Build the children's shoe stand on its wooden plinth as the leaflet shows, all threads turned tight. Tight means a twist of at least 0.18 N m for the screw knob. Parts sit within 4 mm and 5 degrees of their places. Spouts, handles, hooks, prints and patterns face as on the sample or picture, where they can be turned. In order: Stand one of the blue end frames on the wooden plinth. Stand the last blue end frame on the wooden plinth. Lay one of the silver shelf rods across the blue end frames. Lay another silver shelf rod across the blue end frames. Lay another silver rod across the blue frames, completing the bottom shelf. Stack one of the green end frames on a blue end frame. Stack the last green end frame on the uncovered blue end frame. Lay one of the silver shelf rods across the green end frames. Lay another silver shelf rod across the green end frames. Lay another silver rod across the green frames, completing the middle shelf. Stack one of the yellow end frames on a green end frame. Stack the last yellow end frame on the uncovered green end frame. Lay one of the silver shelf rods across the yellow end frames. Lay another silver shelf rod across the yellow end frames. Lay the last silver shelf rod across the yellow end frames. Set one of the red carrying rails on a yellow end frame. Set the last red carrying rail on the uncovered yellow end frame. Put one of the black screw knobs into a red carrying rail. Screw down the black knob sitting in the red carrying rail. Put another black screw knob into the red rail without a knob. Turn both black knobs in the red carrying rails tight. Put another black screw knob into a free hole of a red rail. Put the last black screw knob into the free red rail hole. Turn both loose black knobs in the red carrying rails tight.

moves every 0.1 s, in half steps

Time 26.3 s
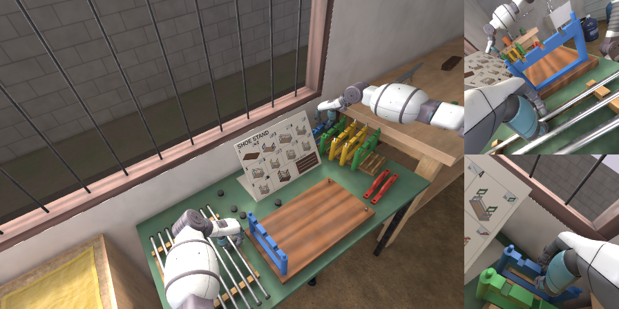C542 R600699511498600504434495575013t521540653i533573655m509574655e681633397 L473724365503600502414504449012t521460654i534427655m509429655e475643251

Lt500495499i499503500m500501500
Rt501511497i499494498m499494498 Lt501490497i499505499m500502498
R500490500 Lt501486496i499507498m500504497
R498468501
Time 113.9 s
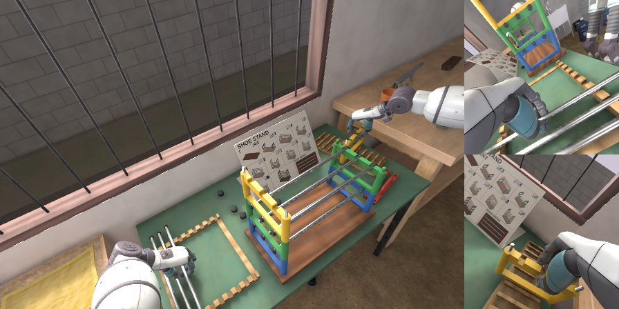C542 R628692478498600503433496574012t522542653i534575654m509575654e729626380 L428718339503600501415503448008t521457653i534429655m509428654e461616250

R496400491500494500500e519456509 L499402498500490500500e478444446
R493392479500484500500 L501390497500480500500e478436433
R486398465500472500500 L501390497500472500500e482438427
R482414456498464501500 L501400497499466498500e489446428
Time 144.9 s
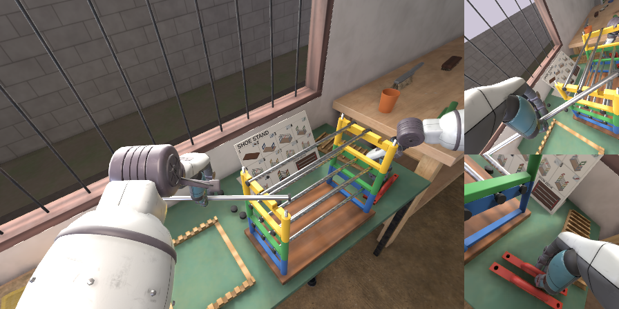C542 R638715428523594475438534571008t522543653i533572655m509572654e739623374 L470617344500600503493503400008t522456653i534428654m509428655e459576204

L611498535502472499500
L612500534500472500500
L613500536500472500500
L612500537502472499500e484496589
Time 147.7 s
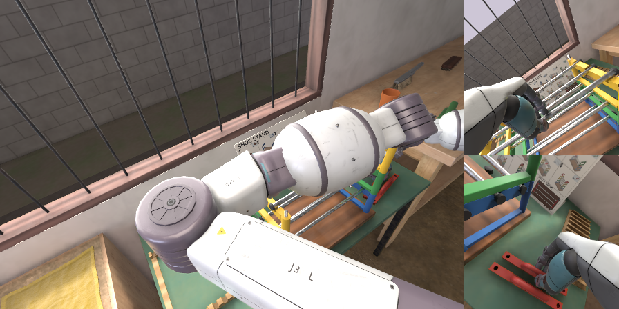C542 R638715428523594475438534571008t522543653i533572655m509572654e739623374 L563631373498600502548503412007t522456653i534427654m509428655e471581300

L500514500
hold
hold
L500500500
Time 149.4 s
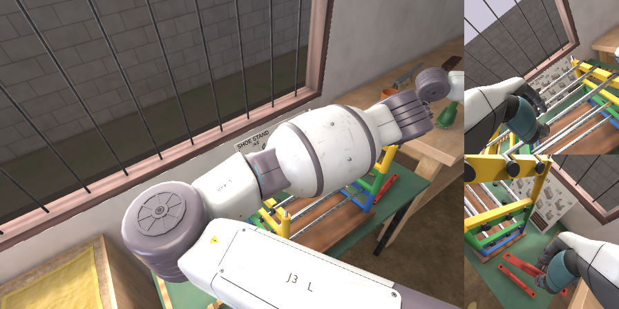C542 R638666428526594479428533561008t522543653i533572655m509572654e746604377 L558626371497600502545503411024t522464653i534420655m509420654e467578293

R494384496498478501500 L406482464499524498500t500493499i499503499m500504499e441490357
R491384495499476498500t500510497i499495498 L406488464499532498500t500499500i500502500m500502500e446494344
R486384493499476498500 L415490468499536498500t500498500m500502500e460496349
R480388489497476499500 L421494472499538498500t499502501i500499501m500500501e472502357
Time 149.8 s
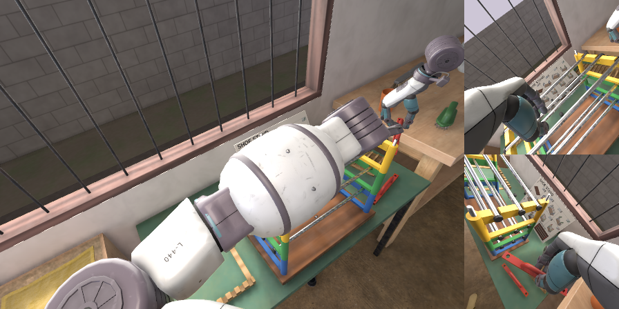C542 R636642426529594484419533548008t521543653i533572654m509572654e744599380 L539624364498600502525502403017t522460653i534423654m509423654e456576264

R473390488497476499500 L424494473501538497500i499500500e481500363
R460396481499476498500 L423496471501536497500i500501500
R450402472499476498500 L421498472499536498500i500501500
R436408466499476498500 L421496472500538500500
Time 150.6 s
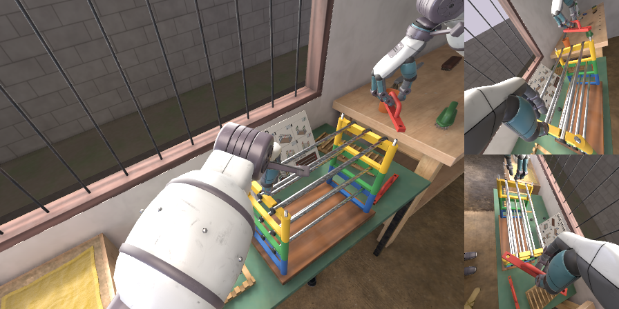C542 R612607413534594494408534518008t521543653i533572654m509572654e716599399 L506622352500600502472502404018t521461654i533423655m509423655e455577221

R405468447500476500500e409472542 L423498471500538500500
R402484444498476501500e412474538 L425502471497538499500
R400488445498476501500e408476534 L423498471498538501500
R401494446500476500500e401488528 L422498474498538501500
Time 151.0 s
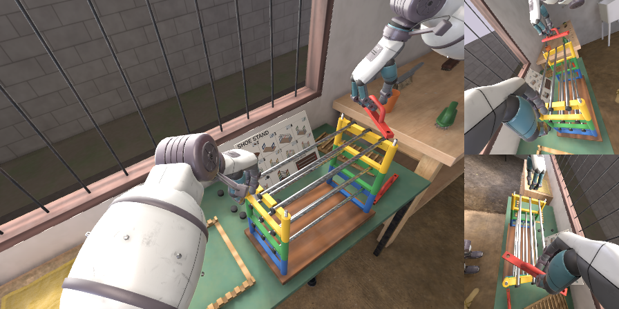C542 R592602402535594499406535502008t521543653i533572654m509572654e697592407 L490622346500600502447502415018t521461654i533423655m509423655e457577213

R400498445500476500500e394500522 L423500471498538501500
R400500445498476501500 L419500471498536501500
R402498444499476503500 L415500468496536502500
R402500444501476502500e401482510 L410500466496530502500
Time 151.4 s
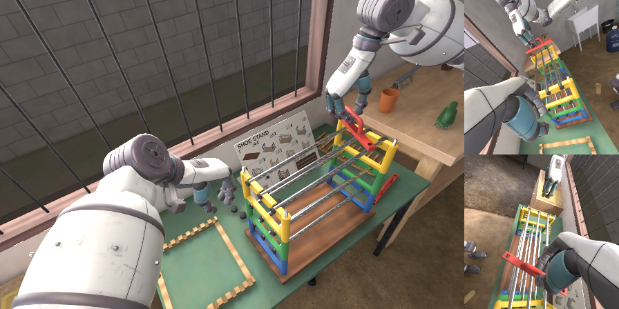C542 R571602391534594505407535485008t521543653i533572654m509572654e673592411 L473622340501600501427501432018t521461654i533423655m509423655e457578213

R402500444501476502500e407462508 L411498468498522501500
R402498444500478500500e402470501 L428498472498514501500
R402500444498478501500e396486493 L451500479
R402502444499478503500 L475500489
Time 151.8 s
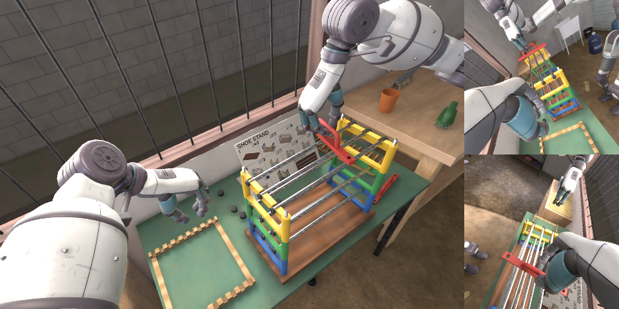C542 R550602380534594511411535470008t521543653i533572654m509572654e652587411 L458622334501600501419501441018t521461654i533423655m509423655e457578213

R403502446501478502500
R403502446501480502500 L501500502
R402504444499482503500
R402506444499486503500e403486472
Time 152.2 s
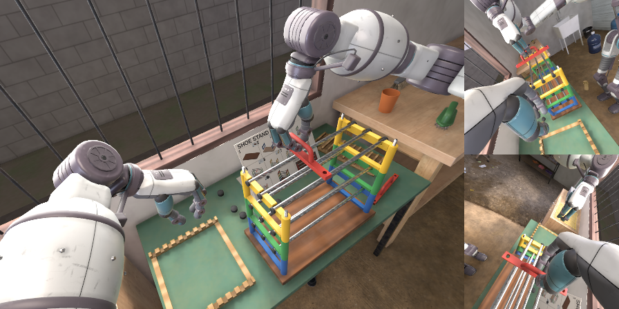C542 R529603369531594515417535457008t521543653i533572654m509572654e629586407 L457622333500600500419500441018t521461654i533423655m509423655e457578213

R403508446500490500500e415458473
R406514448501492502500e422458470
R415520453501494502500
R441530468
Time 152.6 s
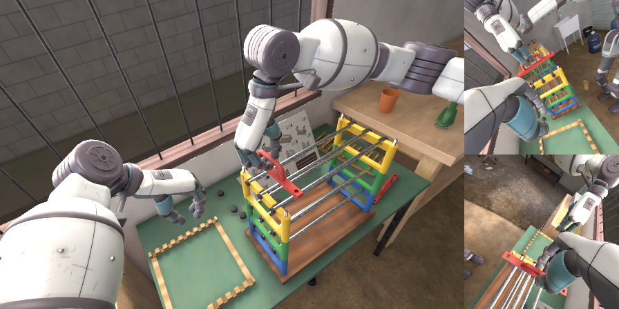C542 R509605358530594518420535452008t521543653i533572654m509572654e611579400 L457621333500600500419500441018t521461654i533423655m509423655e457578213

R468534484
R489522496
hold
hold
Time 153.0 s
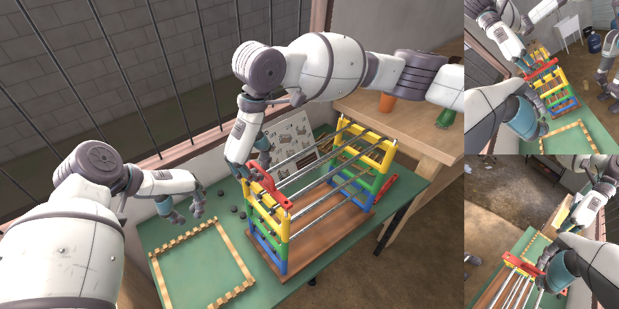C542 R505610356530594518420535452008t521543653i533572654m509572654e608581398 L457622334500600500419500441018t521461654i533423655m509423655e457578213

hold
hold
hold
L498502501
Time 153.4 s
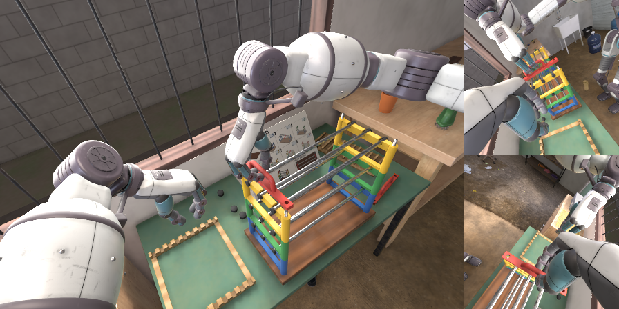C542 R505610356530594518420535452008t521543653i533572654m509572654e608582398 L457622333500600500419500441018t521461654i533423655m509423655e457578213

hold
hold
hold
hold
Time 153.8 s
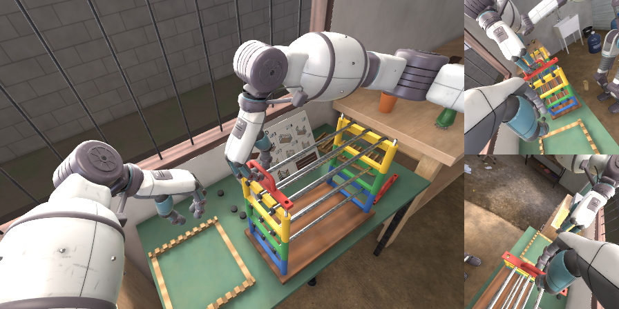C542 R505610356530594518420535452008t521543653i533572654m509572654e608582398 L457622333500600500419500441018t521461654i533423655m509423655e457578213

R500508500501500502500
R500516500
R502520499501500502500
R500518500
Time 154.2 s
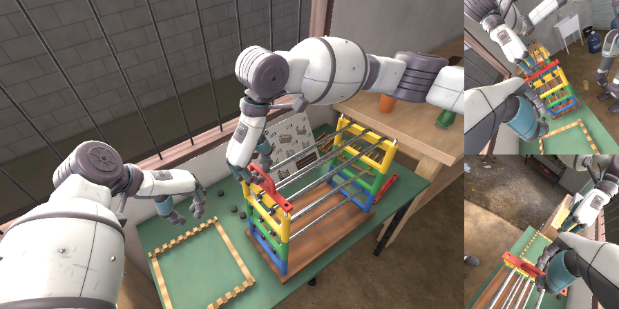C542 R505613356529594518419534452008t521543653i533572654m509572654e609583398 L457622333500600500419500441018t521461654i533423655m509423655e457578213

R500514500501500502500
R500512500
R502508499
R500510500
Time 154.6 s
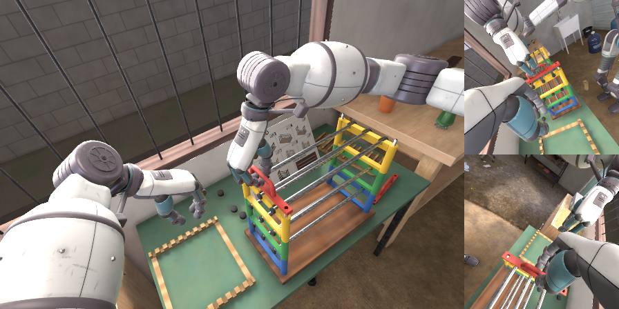C542 R505616356528594518419534452008t521543653i533572654m509572654e609585398 L457622333500600500419500441018t521461654i533423655m509423655e457578213

R500508500
R500508500
R500504500
hold
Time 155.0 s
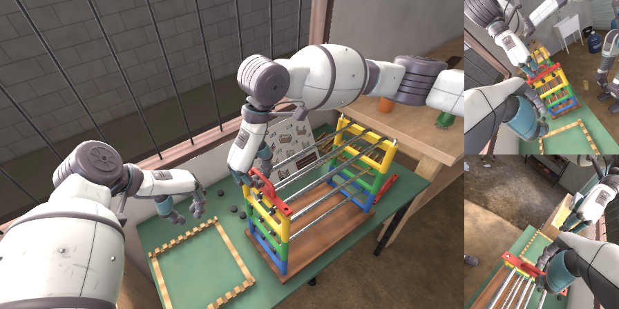C542 R505617356528594518419534452008t521543653i533572654m509572654e610586398 L457622333500600500419500441018t521461654i533423655m509423655e457578213

hold
R500504500
R500510500
R500514500
R500512500
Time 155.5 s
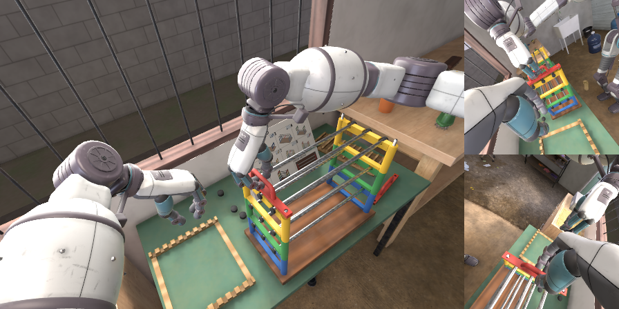C542 R505619356528594518419534452008t521543653i533572654m509572654e610587398 L457622333500600500419500441018t521461654i533423655m509423655e457578213

R500512500
R500512500
R500508500
hold
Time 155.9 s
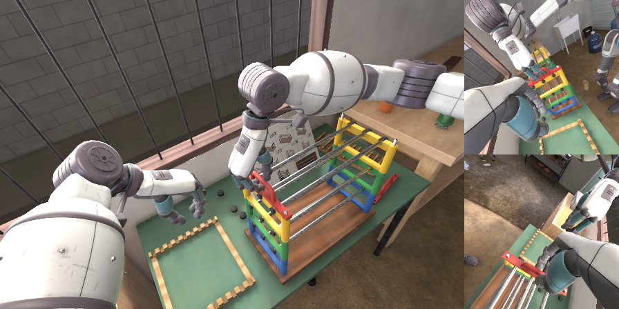C542 R505621356528594518419534452008t521543653i533572654m509572654e610588398 L457622333500600500419500441018t521461654i533423655m509423655e457578213

hold
Rt500508498i500496499m499496499
R500500500t500503499i500499499m500499499
Rt500499500i500501500m500501500
hold
Rt500499500i500501500m500501500
R500496500i500501500m500501500 L501496502t500501500i500499500m500499500
R500478500t500497500i500503500m500503500 L503482507t500504500i500495500m500496500
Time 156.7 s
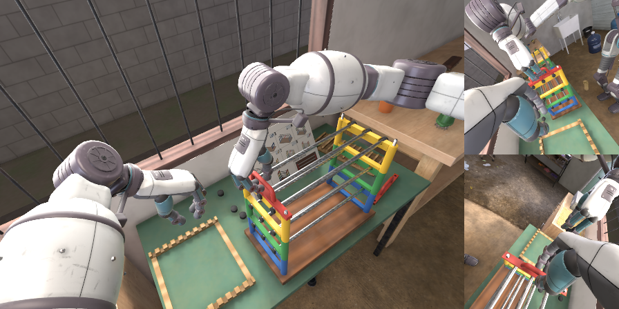C542 R505621356528594518419534452012t521541653i534574654m509574654e610588398 L457622333500600500419500441018t521461654i533423655m509423655e457578213

R504458500t500494500i500507500m500507500e499470503 L507464519t500508500i500492500m500492500
R522444510t500492500i500508500m500508500 L517456547t500509500i500491500m500491500e491486544
R545442521500502500500t500499500i500501500m500501500 L531458576500502500500e488486574
R572454537498506501500i500498500 L540470596e488490589
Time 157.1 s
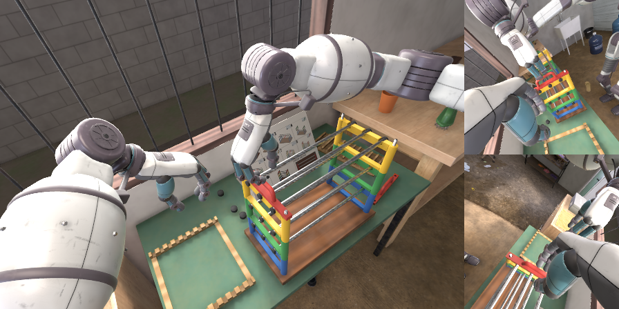C542 R509611357528594518419534452025t521535653i534581654m509581654e613583401 L460614342501600500419500441037t521470654i533414655m509413655e455576222

R590462547498508501500 L542480606501504502500
R600476551498510501500 L542490606
R601482548497512503500 L543496603501504502500
R603488547497516503500e615506531 L540504601500504500500e505498601
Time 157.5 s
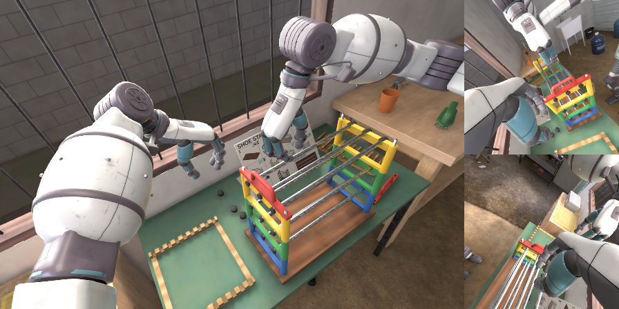C542 R529605367527595515415531458020t521538653i534578654m509578654e633583408 L469611364500600500418500443038t521471654i533413655m509413655e454576243

R603492547497520503500e619506525 L539516599500504500500e510500599
R602496550497522503500e620508518 L537534595501504502500e513508591
R602500550497524503500e624512511 L536552589503504501500e513518582
R602500550497524503500e625512504 L531574576503504501500e515528570
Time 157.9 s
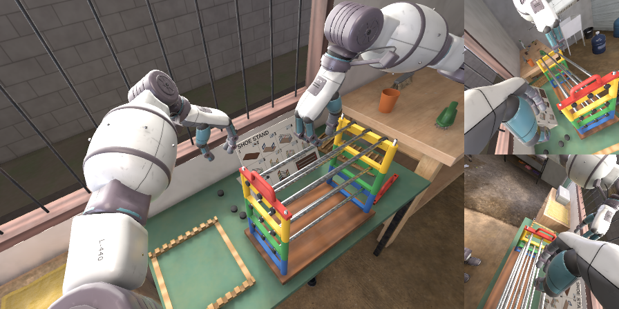C542 R551604377525596510408527471020t521538653i534578654m509578654e659585412 L477618384500600499416500446038t521471654i533413655m509413655e456577263

R601498548497524503500e626510497 L525586563503504501500e516534559
R601498548498524505500e630508491 L518594549503504501500e515538546
R603500547498524505500e631506484 L514604535500504500500e512542536
R603500547498524505500e630504476 L511610524500504500500e512546525
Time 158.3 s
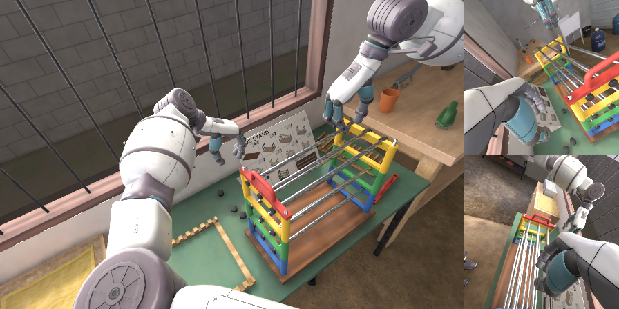C542 R572604386522597504403523487020t521538653i534578654m509578654e686587410 L481637395500600499414500449038t521471654i533413655m509413655e460585274

R603498547498524505500e628500468 L509608520e512548521
R601500548498524505500e627498460 L504608514503504501500e511548515
R601504548500524504500e625498451 L503612507e513550514
R601504548501524506500e624494445 L499612503501504502500e512548512
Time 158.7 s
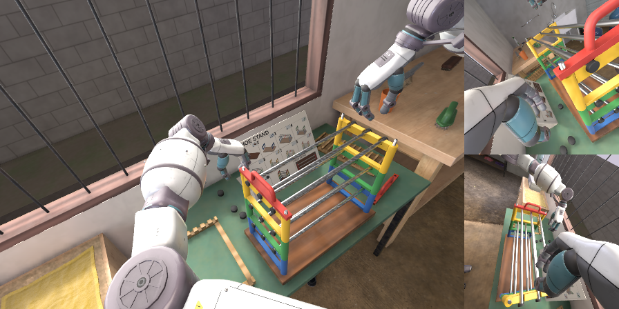C542 R594604396518598500402518504020t521538653i534578654m509578654e713587402 L483661399500600500413500451038t521471654i533413655m509413655e462595278

R603508547501524506500e623490437 L500610500501504502500e514548511
R602520546500524504500e618490431 L501614497500504500500e515552513
R599526547500524504500e612484422 L500608500500504500500e517550514
R595538544501524506500 L500608500e521550517
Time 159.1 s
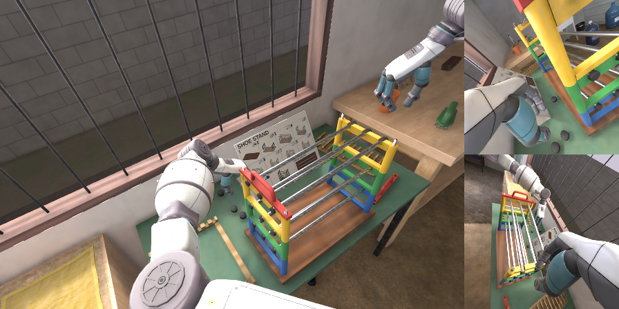C542 R615607406513599498403514521020t521538653i534578654m509578654e738584387 L483684398500600500411500454038t521471654i533413655m509413655e466605282

R592552542501524506500 L500614500501504502500e524552518
R584562539502524505500 L498608501e526550519
R575574534502524505500 L500600500e526548519
R563586528502522505500 L500578500e522538514
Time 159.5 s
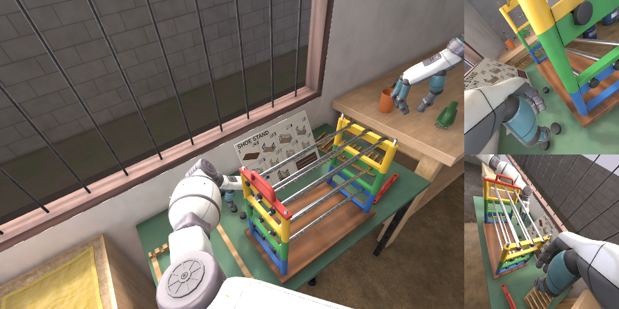C542 R632619414509600497408509538020t521538653i534578654m509578654e757579370 L483706398499600500411499455038t521471654i533413655m509413655e471616286

R553596524502522505500 L500556500e516526510
R541602518505524506500 L501526502
R531606514505524506500 L500510500500500500500
R521610508505524506500
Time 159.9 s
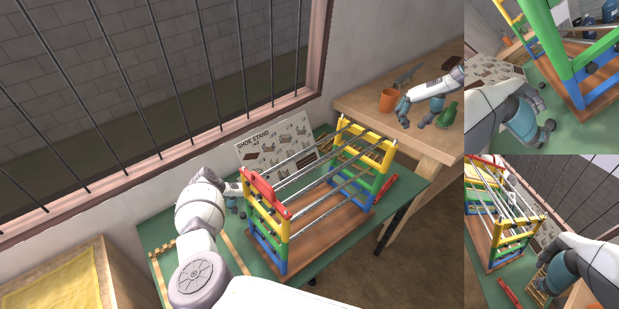C542 R642640418504600498415505553020t521538653i534578654m509578654e764575360 L483714398499600500411499455038t521471654i533413655m509413655e473620287

R513612505504524505500
R505614502504524505500
R500612500505522506500
R497614499504520505500 L500500500
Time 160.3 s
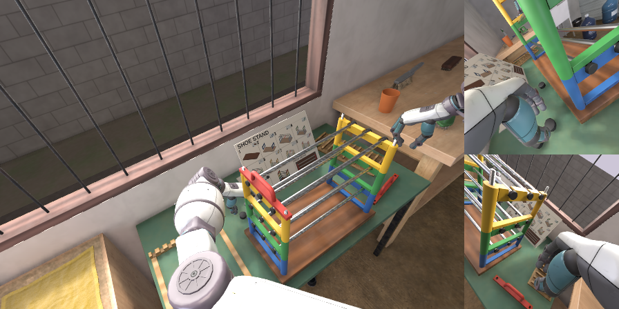C542 R644663419500600500425500567020t521538653i534578654m509578654e764578360 L483714398499600500411499455038t521471654i533413655m509413655e473620287

R497614499504518505500
R497614499503514503500
R497612499503512503500
R497610499503508501500
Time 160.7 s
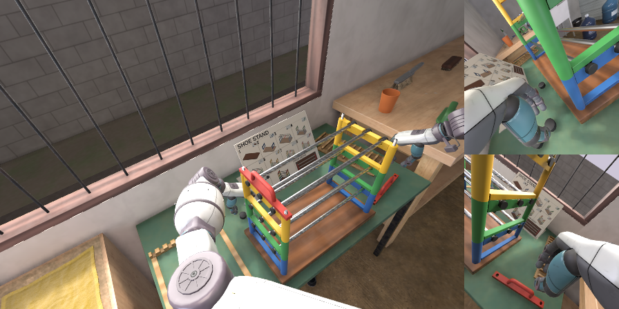C542 R644687419498600501433497574020t521538653i534578654m509578654e761586364 L483714398499600500411499455038t521471654i533413655m509413655e473620287

R497602499503506501500e475548522
R497582499e480538518
R497556499e484526514
R499530498e492516506
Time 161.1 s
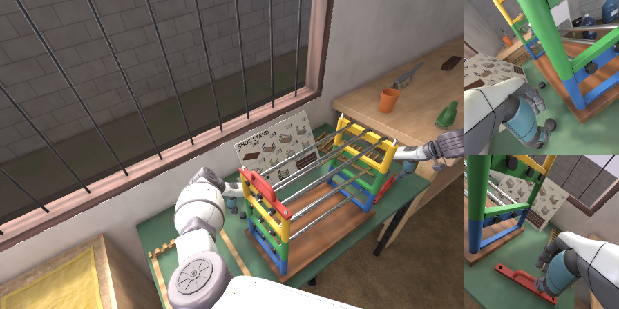C542 R644705419498600502435497576020t521538653i534578654m509578654e757594368 L483714398499600500411499455038t521471654i533413655m509413655e473620287

hold
hold
hold
hold
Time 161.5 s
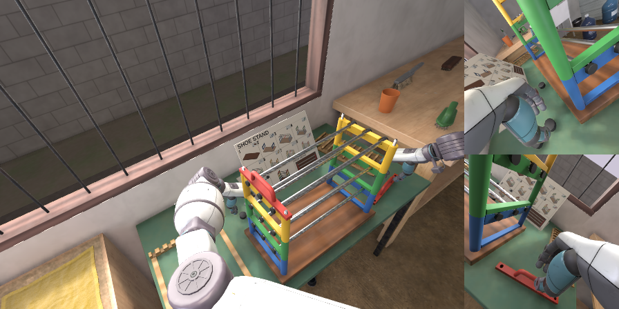C542 R644706419498600503435496576020t521538653i534578654m509578654e756595368 L483714398499600500411499455038t521471654i533413655m509413655e473620287

hold
hold
L501498502
hold
hold
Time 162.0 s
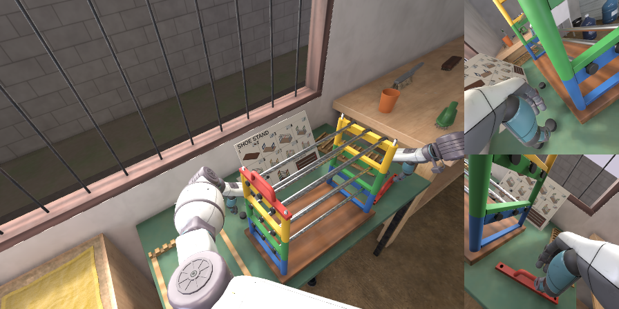C542 R643705419498600503435496576020t521538653i534578654m509578654e756595368 L483714398499600500411499455038t521471654i533413655m509413655e473620288

hold
R498508501 L501510497
R496516502 L500520496
R496526502 L500532496
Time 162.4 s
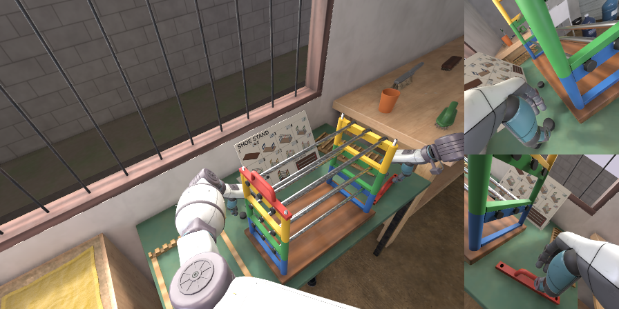C542 R643708419498600503435496576020t521538653i534578654m509578654e756596368 L483716398499600500411499455038t521471654i533413655m509413655e474621288

R498530501500502500500 L498536501
R500534500 L501542502
R502532499t500501500i500499500m500498500 L503540501t500496500i500502500m500503500
R500520500t500505500i500496500m500495500 L500526500t500493500i500505500m500506500
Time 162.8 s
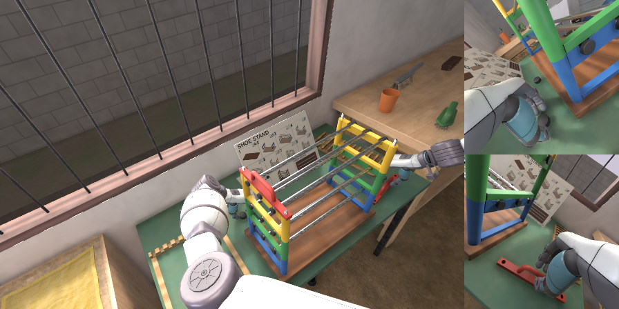C542 R643714419498600502436497576018t521538653i534577654m509577654e754600369 L483724398499600500411499455035t521469654i533414655m509414655e477625290

R500510500i500496500m500495500 L499512498i500505500
Rt500505500i500495500m500495500 Lt500494500i500506500m500506500
Rt500504500i500495500m500495500 Lt500495500i500506500m500506500
Rt500499500i500495500m500499500 Lt500500499i500503500m500501500
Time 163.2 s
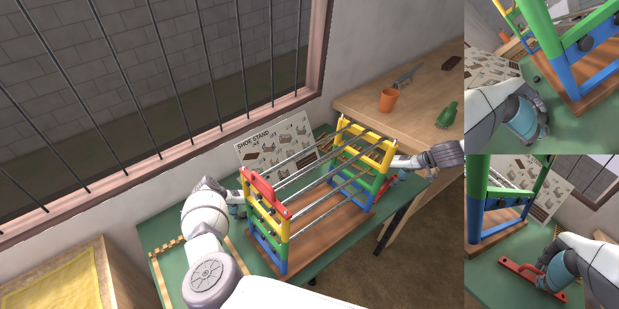C542 R643715419498600503436496576010t521542654i534572655m509572655e754601369 L483725398499600500411499455025t521465654i534420655m509420656e478626290

Rt500504499i500499500m500499499 Lt501495498i500502499m499502498
Rt501509497i499499499m500497498 Lt501489497i499503499m499504498
Rt501514496i499497498m499495498 Lt502486497i499504499m500506498
R500496500i499496498m499495498 Lt501487497i499505498
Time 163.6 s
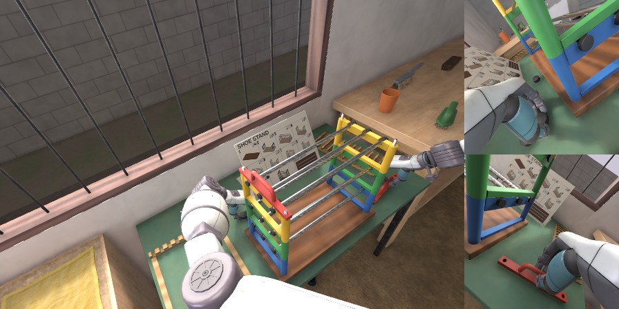C542 R643715419498600503436497576008t521544653i533572655m509572655e754601369 L483725398499600500411499455024t521463653i533419655m509420655e478626290

R500478500i499494498m499494498 Lm500506498
R500452500500498500500 L500496500
R497422499500494500500 L500480500e492484497
R496402500500486500500 L500458500e482472490
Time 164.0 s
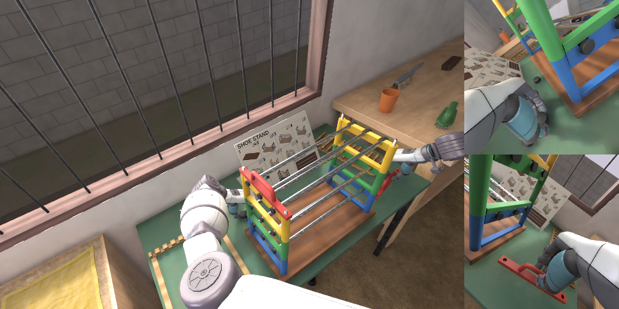C542 R643703419498600503433496574008t521543653i533572654m509572655e756596368 L483723398499600500411499455023t521463653i533420654m509420655e477625289

R493392499500476500500 L500428500502498499500e473460479
R492396497500468500500 L499410498499494498500e466456469
R490402498500462500500 L500394500499488498500e462448465
R488412497498460501500 L500394500500482500500e462446460
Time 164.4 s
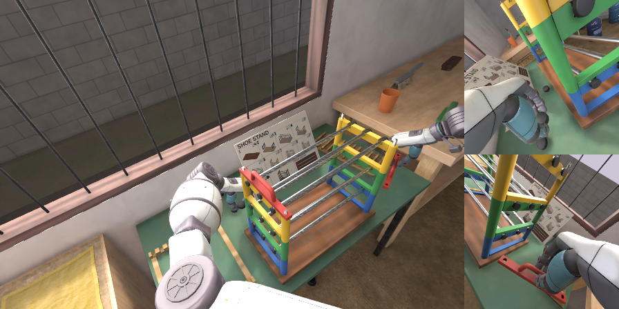C542 R641682418497600503418496557008t521543653i533572654m509572655e761585364 L483703398499600500414499450023t521463653i533420654m509420655e470616284

R484414499498460501500 L498390501500476500500e464442455
R479414498498460501500 L500390500499470498500e466442454
R476416496497458499500 L499392498499466498500e468444455
R473418495498458501500 L499392498502466499500e471442456
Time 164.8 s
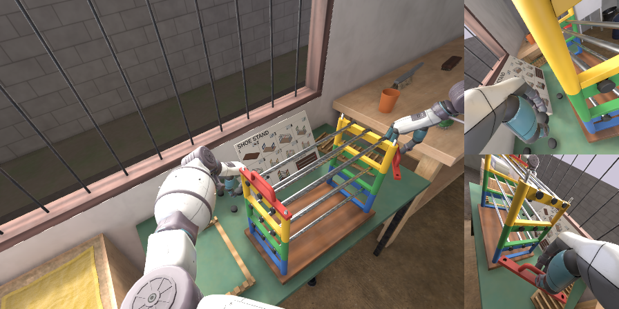C542 R637665417497600502405496531008t521543653i533572654m509572655e762582364 L483680398499600500427499432023t521463653i533420654m509420655e463604275

R471416494498460501500 L500388500502466499500e477440460
R469418494498460501500 L502392499499466498500e480442465
R464420494498460501500 L506392499499466498500e483442468
R462424493497460499500 L507394497499466498500e484442470
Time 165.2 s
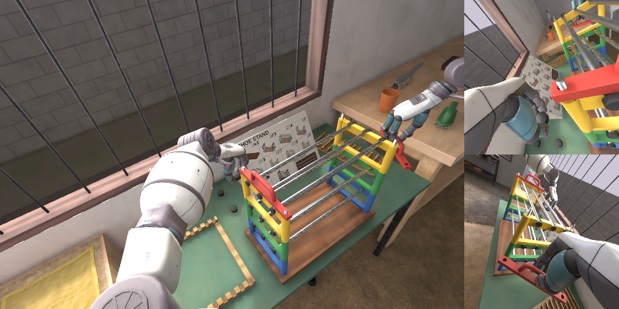C542 R630648416496600501400496503008t521543653i533572654m509572655e758582368 L484658398500600500446500416023t521463653i533420654m509420655e458591267

R457422493499460498500 L511386499502466499500e487440471
R454428490499460498500 L517394494500466500500e491444476
R455434492500464500500 L524396491500466500500e494446478
R457440493498466501500 L531394490500466500500e496444482
